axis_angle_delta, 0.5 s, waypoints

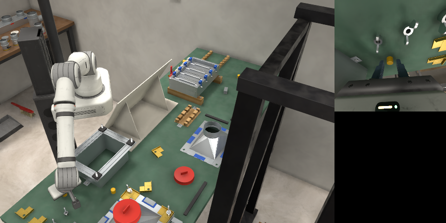R -64 -582 23, -25 43 -87, -87 -50 1, 34. Base. Camera 193 -1392 1051, 15 75 -64, 98 -21 -1

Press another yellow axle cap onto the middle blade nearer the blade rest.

position: 0.0 0.0 -0.3; gripper: 0.0
